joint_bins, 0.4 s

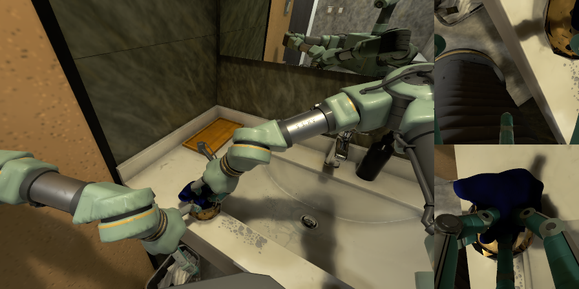R joints 111 32 -118 123 -121 51 -13, 476 -44 68, 32 39 -86, 21 -92 -34, 7, tips 0 -15 145, 9 6 148, -9 2 145. L joints 95 26 -103 139 -142 87 51, 372 32 26, 28 -24 -93, 70 -61 37, 142, tips 0 80 146, 68 -39 147, -68 -39 146. Torso joints 252. Base. Head -10 36. Camera 110 -15 503, 80 -14 -59, -17 -98 0

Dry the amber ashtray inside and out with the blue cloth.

129 125 128 127 129 132 131 73 128 128 128 128 128 128 128 128 128 128 128 128 128 128 128 128 249 128 126 129 128 128 128 128 128 128 128 128 128 128 128 128
